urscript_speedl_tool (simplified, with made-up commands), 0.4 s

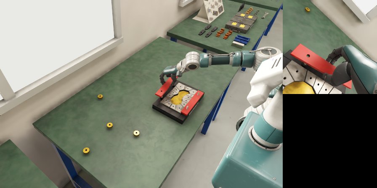R 170 750 876, -1 100 1, -83 -2 55, 32, tips 15 24 124, 24 71 125, 7 71 125, -10 42 56, -22 41 51. Base. Camera 1696, 2 69 72, 100 -2 0

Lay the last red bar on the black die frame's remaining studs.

speedl(in_tool([-0.020, -0.009, 0.004, 0.00, 0.00, 0.10]), a=5)
rq_move(209)
set_thumb([0.000, 0.000, 0.000])
set_index([0.000, 0.000, 0.000])
set_middle([0.000, 0.000, 0.000])
set_ring([0.000, 0.000, 0.000])
set_little([0.000, 0.000, 0.000])
set_base([0.000, 0.000, 0.000])
